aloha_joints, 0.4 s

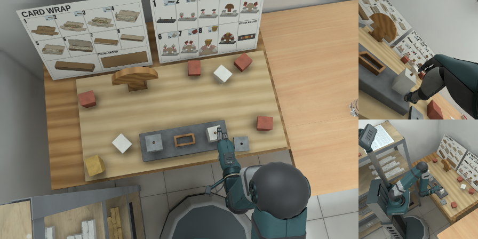R joints -25 50 143 -80 -3, 454 201 111, 47 19 -86, 76 41 50, 50, tips 15 2 125, 15 91 126, 6 44 74. Torso joints 738. Base. Camera 270 297 1087, 21 7 -98, 35 -94 1
[-0.441, 0.881, 2.493, -1.405, -0.053, 0.52, 0.015, 0.002, 0.125, 0.015, 0.091, 0.126, 0.006, 0.044, 0.074, 0.738, 0.000, 0.000, 0.000]

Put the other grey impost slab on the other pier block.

[-0.270, 0.738, 2.345, -0.672, -0.246, 0.52, 0.015, 0.002, 0.125, 0.015, 0.091, 0.126, 0.006, 0.044, 0.074, 0.738, 0.000, 0.000, 0.000]
